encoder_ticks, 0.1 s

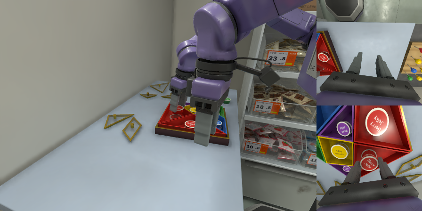R joints 119 -13 37 70 121 62 -123, 558 35 67, 14 -5 -99, 32 95 0, 51. L joints 167 50 5 120 -38 -75 40, 420 340 153, 0 0 -100, 18 98 0, 41. Torso joints 726. Base. Camera 402 675 355, 32 -86 -40, -93 -36 1
3407,1904,2469,2848,3429,2758,644,51,3951,2621,2107,3417,1614,1197,2504,41,726,0,0,2048

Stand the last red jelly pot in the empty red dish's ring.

3379,1897,2461,2840,3420,2736,662,48,3951,2621,2107,3417,1614,1197,2504,41,726,0,0,2048
